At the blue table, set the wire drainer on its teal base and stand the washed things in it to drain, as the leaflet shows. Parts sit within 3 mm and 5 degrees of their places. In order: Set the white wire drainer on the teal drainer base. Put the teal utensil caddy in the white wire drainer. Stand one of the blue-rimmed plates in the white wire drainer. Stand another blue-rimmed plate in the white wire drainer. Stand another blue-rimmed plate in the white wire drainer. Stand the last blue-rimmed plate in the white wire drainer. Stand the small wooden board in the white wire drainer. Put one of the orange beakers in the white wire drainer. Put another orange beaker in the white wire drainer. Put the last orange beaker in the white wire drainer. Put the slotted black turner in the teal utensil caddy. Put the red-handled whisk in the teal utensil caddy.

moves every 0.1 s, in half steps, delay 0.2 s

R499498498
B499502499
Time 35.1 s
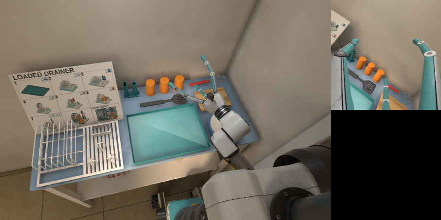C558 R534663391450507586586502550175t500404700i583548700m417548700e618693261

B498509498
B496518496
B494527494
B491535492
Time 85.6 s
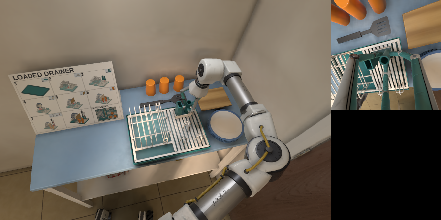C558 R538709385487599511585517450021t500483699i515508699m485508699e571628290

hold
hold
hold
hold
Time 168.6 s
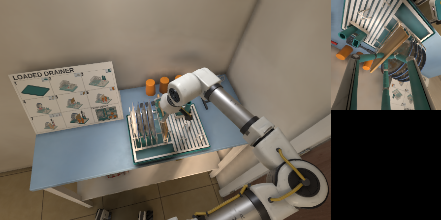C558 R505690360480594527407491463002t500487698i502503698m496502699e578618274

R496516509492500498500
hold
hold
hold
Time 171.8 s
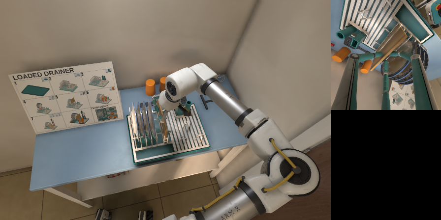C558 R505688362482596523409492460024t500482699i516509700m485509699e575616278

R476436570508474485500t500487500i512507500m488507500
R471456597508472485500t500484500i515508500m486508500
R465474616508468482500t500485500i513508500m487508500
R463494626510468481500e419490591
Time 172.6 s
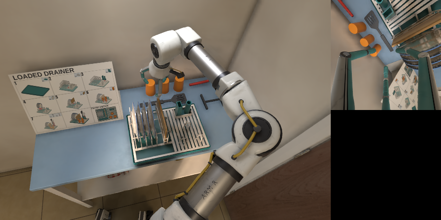C558 R496678394491596527427512432070t500459700i535521700m465521699e553608301

R467564613515466481500
R473578594513468482500
R480588572511470483500
R488586545511478487500
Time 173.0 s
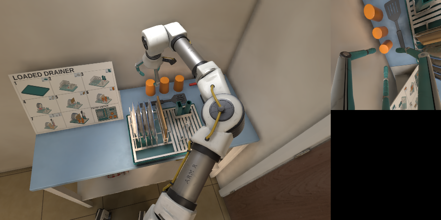C558 R491688414495595531444523421070t500459700i536521700m464521699e539615314

R493574522509484491500
R497546506
hold
hold
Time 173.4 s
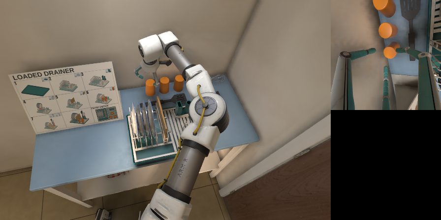C558 R490701420497594535454530416070t500459700i536521700m464521699e536621318

hold
hold
R498508496
R497520499502498499500
R497532499
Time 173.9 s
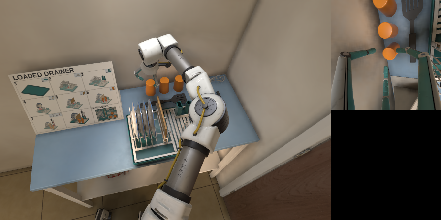C558 R490702420497593536455531416070t500459700i536521700m464521699e536622318

R497540499
R496542497
R498540496e496520509
R498534496
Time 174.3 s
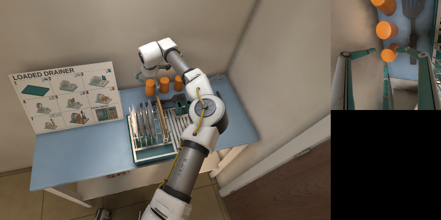C558 R490708421497593536456531416070t500459700i536521700m464521699e536625318

R496526497
hold
hold
hold
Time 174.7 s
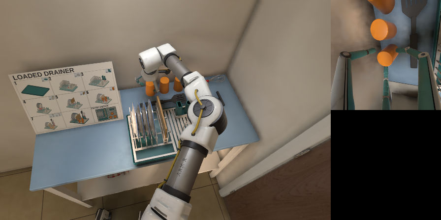C558 R489714420497593536456531416070t500459700i536521700m464521699e536626319

hold
Rt500505500i496497500m504497500
R499498498
Rt500505500i495498500m504497500
Rt500505500i495498500m504498500
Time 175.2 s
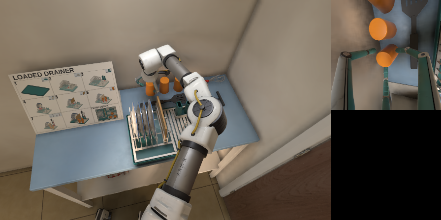C558 R489714420497593536456531416063t500462700i533519700m467519699e536626319

Rt500505500i495498500m504498500
Rt500505500i496497500m504498500
Rt500505500i495497500m504498500
Rt500501500i499499500m501500500
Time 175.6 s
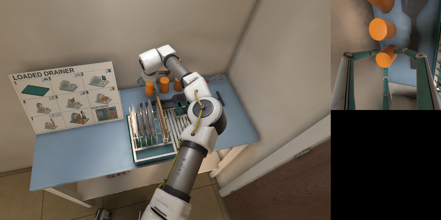C558 R490714421497593536456531416052t500468700i528516700m471516700e536627319

Rt500504499i494496499m506497499
Rt500509498i489493497m512493497
Rt500512497i485491496m515491496
Ri485492496
R498488496
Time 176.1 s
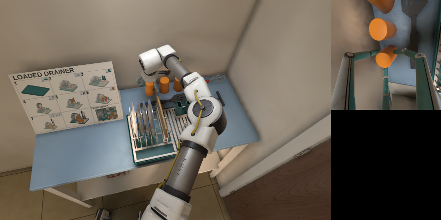C558 R490714421497593536456531416049t500470699i527515700m472516699e536627319

R498474496500502500500
R498446496500504500500t500510498
R499414494500508500500
R504388486499512498500
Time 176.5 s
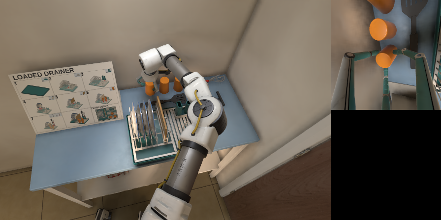C558 R490712420498593536455531416049t500470699i526515700m473516699e536625318

R513372477499514498500
R527376461500516500500
R540390442500516500500
R555410425500516500500e558444439
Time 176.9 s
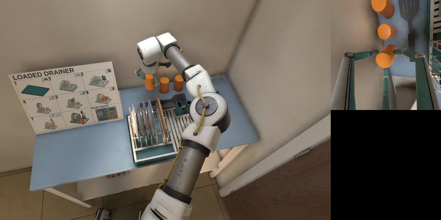C558 R491694418500593536450531419049t500470699i526515700m473516699e538615315

R567430409500518500500i485493496m514491496
R577448398499518498500
R580464391497518499500
R584478389497516499500
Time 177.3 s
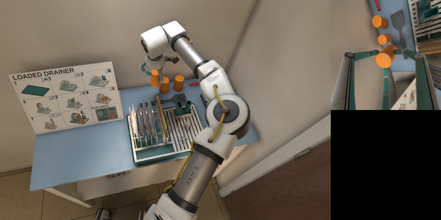C558 R501680406504593537442532425049t500471699i526516700m472516699e549606303

R583488388498516501500
R584496387498516501500
R583502388497518499500
R582512390497518499500e581548409
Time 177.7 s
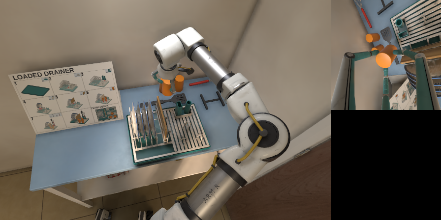C558 R516676388507593536435532431049t500470699i526516700m472516699e565606287

R579524394499518498500e574558410
R570538406499516498500e565560418
R553552426499514498500e549556435
R534560450497510499500e534556461
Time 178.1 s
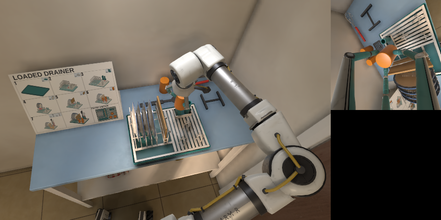C558 R531679370511593535428532438049t500470699i526516700m472516699e578614272

R516564471497508499500e522548481
R506552486
R501530493
hold
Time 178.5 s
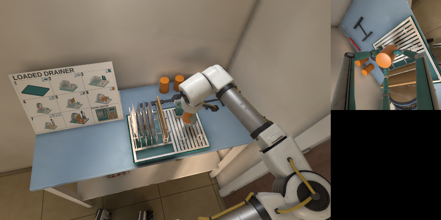C558 R537690362513593534425531442049t500470699i526516700m472516699e582621267

hold
hold
hold
R498502496499500503500
R498504496
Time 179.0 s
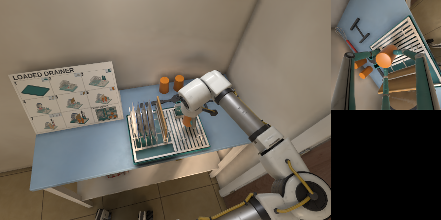C558 R538693361513593533425531442049t500470699i526516700m472516699e582622267

R500508496497500504500
R500510496497500504500
R499522494
R498536496
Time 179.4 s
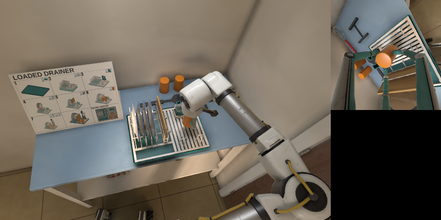C558 R538694361511594532424529442049t500470699i526516700m472516699e582623267

R498548496
R496552497
R496550497
R498544496
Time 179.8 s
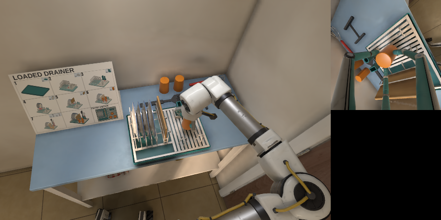C558 R538701361511594532424528442049t500470699i526516700m472516699e583626267

R499534498
R499524498
hold
hold
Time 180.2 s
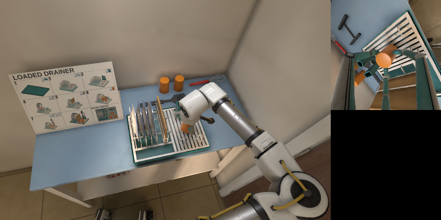C558 R538708361511594532424528442049t500470699i526516700m472516699e583628268

hold
R496498497
hold
Rt500509498i485494496m515492496
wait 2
Rt500504499i493496498m508496498
Rt500500501i500499500m500499500
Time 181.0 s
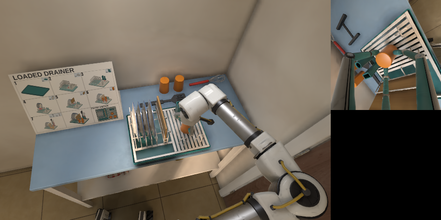C558 R538709361511594532424528442049t500470699i526516699m472516699e583628268

Rt500499500i501500500m499500500
Rt500499500i501501500m499501500
Rt500498499i502501500m499501500
Rt500497500i502502500m498501500
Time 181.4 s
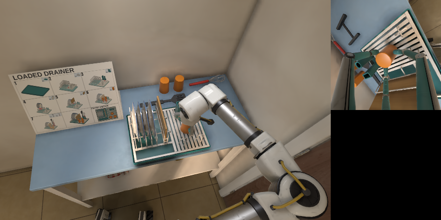C558 R538709361511594532424528442052t500469699i527517700m471517700e583628268

Rt500492500i507504500m494503500
Ri506503500
Rt500495500m497502500
Ri502500500
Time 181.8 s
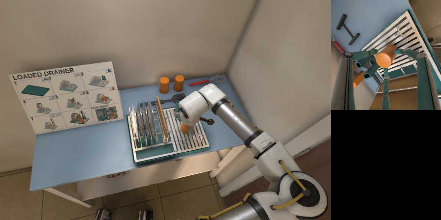C558 R538709361511594532424528442065t500461699i533520700m466520700e583628268

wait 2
R497478499
R496458502
R492432511500494500500e496480500
R487418523500486500500t500499500i501501500m499500500e493472504
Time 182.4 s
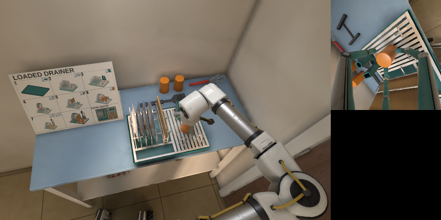C558 R538707361511594532424528442068t500460699i535520700m465520700e583627267

R478416544500478500500
R470428563502476499500
R460444587502472499500
R453458602502470499500
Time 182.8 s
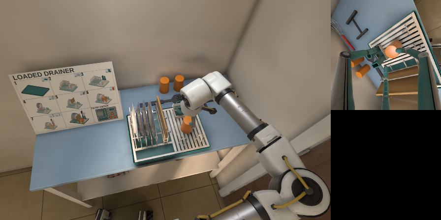C558 R535694367507594533430528434069t500459699i535521700m465520699e580622271

R450470613502468499500
R447480617502468499500e439482589
R446488620502468499500
R446492620502470499500
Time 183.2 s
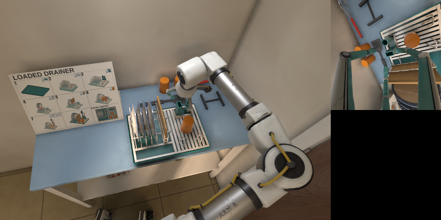C558 R527689385502594533443528423069t500459699i536521700m465520699e571618285

R446500620504478498500
R446506620
R446514615
R448524607502498499500
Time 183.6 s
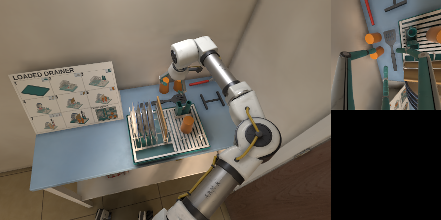C558 R517688406498594533454529416069t500459699i536521700m465520699e558618301

R457536589
R467546565
R480552538
R490552519
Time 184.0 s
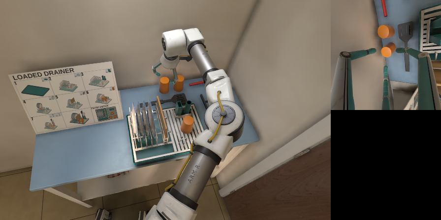C558 R510694422498594533455528415069t500459699i536521700m465520699e543623314

R495536507
hold
hold
hold
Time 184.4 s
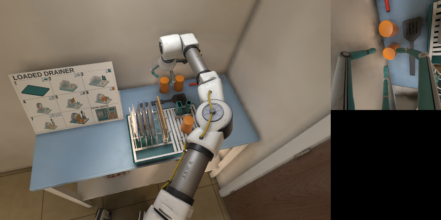C558 R509701426498594534455529415069t500459699i536521700m465520699e541627316

R498498496
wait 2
R498508496
R495520496
R496534497
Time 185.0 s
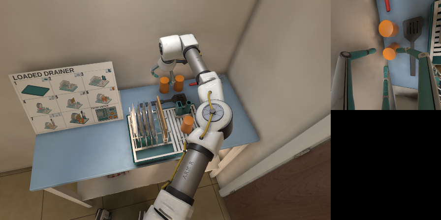C558 R509702425498594534455529416069t500459699i536521700m465520699e541627316

R496540497
R498542496
R498540496
R498534496
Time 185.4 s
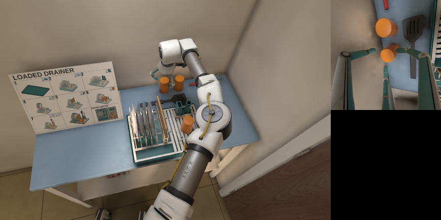C558 R509708425498594534455529416069t500459699i536521700m465520699e541630317

R497526499
R496514497
R498506496
hold
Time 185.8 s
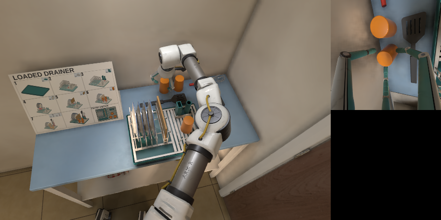C558 R509714425498594534455529416069t500459699i536521700m465520699e541633317

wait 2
Rt500502500i498498500m503499500
Rt500505500i496497500m504498500
Ri496497500m504498500
Rt500505500i495498500m504497500
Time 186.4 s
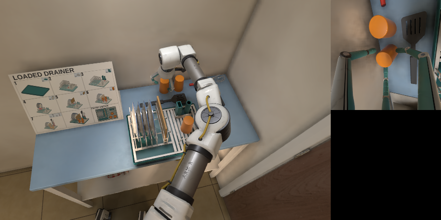C558 R509714425498594534455529416065t500461699i534519700m467519700e541633317

Rt500504500i495498500m504497500
Rt500504500i495497500m504497500
Rt500505500i496497500m505498500
Rt500504500i496497500m505498500
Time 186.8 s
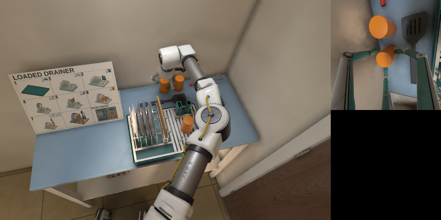C558 R509714425498594534455529416053t500467699i528517700m471516700e541633317

Rt500501500i497498499m503499499
Rt500505499i491495498m508495498
Rt500510497i486492496m513492496
Rt500511497i485492496m514491496
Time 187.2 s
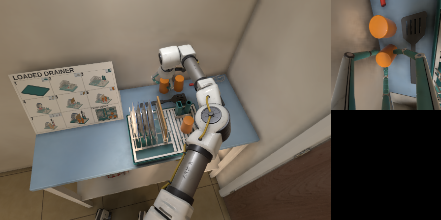C558 R509714425498594534455529416050t500468700i527515700m473516700e541633317

R496494497
R496482497
R498462496
R499428494e501470493
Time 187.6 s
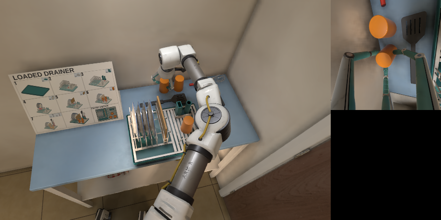C558 R509714425498594534455529416048t500470699i526515699m473515699e541633317

R501396488e502454490
R502374478e512442480
R505366463e520436469
R512372442500500500500
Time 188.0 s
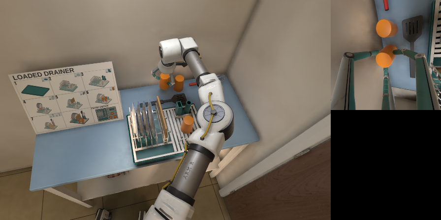C558 R509699424498594534455530416048t500470699i526515699m473515699e542625315

R519382422
R524400401
R529418385
R530438375
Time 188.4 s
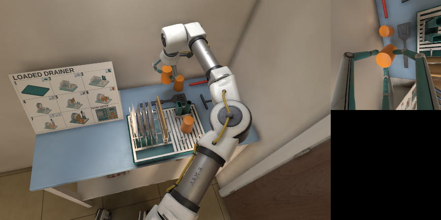C558 R512680413498594535455530416048t500470699i526515699m473515699e551614306

R533454367
R533470362
R534482359e580510396
R534492359e576522396
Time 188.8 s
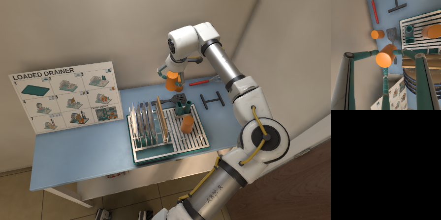C558 R518671392498594535455531416048t500470699i526515699m473515699e565611290

R534502359e572532393
R532512360e569546392
R533524362e563558394
R530538366e557568395
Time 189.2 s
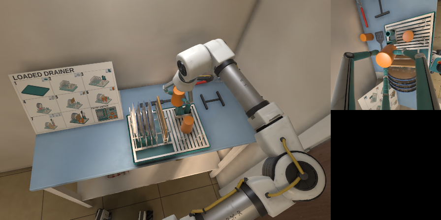C558 R524671368498593536455531416048t500470699i526515699m473515699e578616272

R529552376
R524568396
R518578420
R509580450
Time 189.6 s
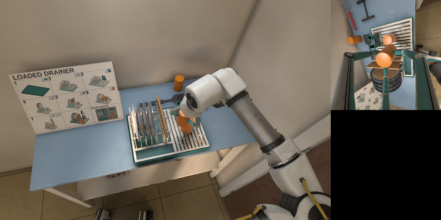C558 R530679348498594535455531416048t500470699i526515699m473515699e587627255

R503570471
R498546488
hold
R498506496
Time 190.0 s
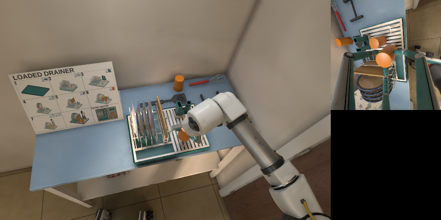C558 R532691341498594535455530416048t500470699i526515699m473515699e589635249

hold
hold
hold
R499504498496500502500
R501514497495500503500
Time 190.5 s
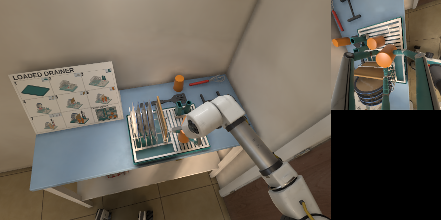C558 R532693341498594534455530416048t500470699i526515699m473515699e589636248

R501528497495500503500
R500540496
R498548496
R498552496
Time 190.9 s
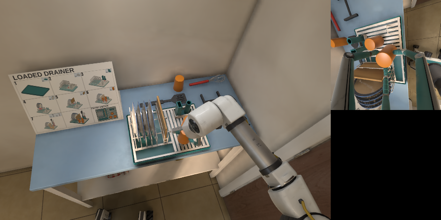C558 R532697341496595532455527415048t500470699i526515699m473515699e589636249

R497550499
R498544496
R498534496
R498522496
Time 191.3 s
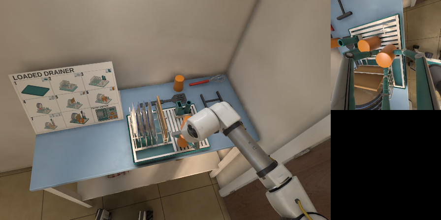C558 R532706340496595531455526415048t500470699i526515699m473515699e590638248

R497512499
hold
hold
hold
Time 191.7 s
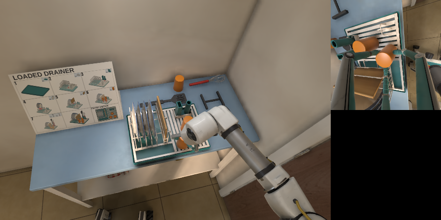C558 R532709340496595532455526415048t500470699i526515699m473515699e590639248

hold
Rt500504499i493496498m507495498
Rt500499500i500500501m500500501
Ri501501500m499501500
Rt500499500i501501500m499501500
Rt500498500i502501499m499501499
Rt500497500i502501500m498501500
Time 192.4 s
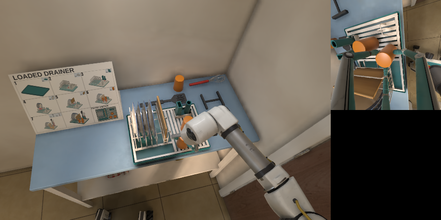C558 R532709341496595532455527415052t500468699i527516700m471516700e590639248

Rt500493500i507504500m494503500
hold
Rm496503500
Rt500498501
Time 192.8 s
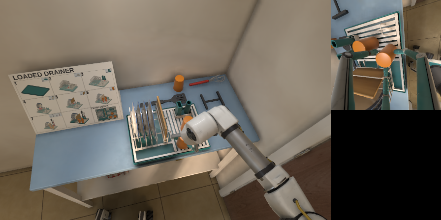C558 R532709341496595532455527415062t500463699i532519700m468518700e590639248

Ri501500500
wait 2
R497474499501494497500
R497450504502486495500
R497422515502470490500e494474510
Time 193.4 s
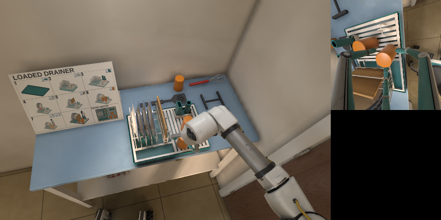C558 R532708341496595532455527415068t500459700i535520699m465520700e590639248

R495408530500454484500t500499500i501500500m499500500
R496404556500440479500
R494410582501434477500
R495424605503428476500
